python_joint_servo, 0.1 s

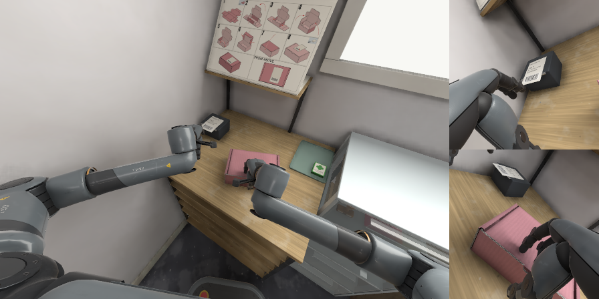R joints 26 40 -59 123 5 -76 71, 493 -34 830, 7 9 -99, 99 10 8, 33, tips 16 13 124, 27 80 124, 6 44 75, -13 41 67. L joints 35 59 -55 118 13 -71 80, 600 182 883, 21 3 -98, -97 -15 -22, 96, tips 17 13 122, 29 -106 123, 6 -107 124, -13 -40 67. Torso joints 620. Base. Camera 129 11 1375, 68 9 -73, 13 -99 0
right.servo_j([0.448, 0.705, -1.029, 2.150, 0.095, -1.335, 1.243])
right.gripper.move(0.033)
right.move_thumb(0.016, 0.013, 0.124)
right.move_index(0.027, 0.080, 0.124)
right.move_middle(0.006, 0.044, 0.075)
right.move_ring(-0.013, 0.041, 0.067)
left.servo_j([0.609, 1.031, -0.962, 2.058, 0.220, -1.237, 1.392])
left.gripper.move(0.096)
left.move_thumb(0.017, 0.013, 0.122)
left.move_index(0.029, -0.106, 0.123)
left.move_middle(0.006, -0.107, 0.124)
left.move_ring(-0.013, -0.040, 0.067)
torso.move(0.620)
base.move(0.000, 0.000, 0.000)

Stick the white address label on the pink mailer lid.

right.servo_j([0.450, 0.701, -1.030, 2.144, 0.098, -1.335, 1.243])
right.gripper.move(0.032)
right.move_thumb(0.017, 0.013, 0.124)
right.move_index(0.027, 0.080, 0.125)
left.servo_j([0.602, 1.028, -0.956, 2.015, 0.172, -1.201, 1.407])
left.gripper.move(0.085)
left.move_thumb(0.017, -0.002, 0.124)
left.move_index(0.029, -0.100, 0.124)
left.move_middle(0.006, -0.100, 0.124)
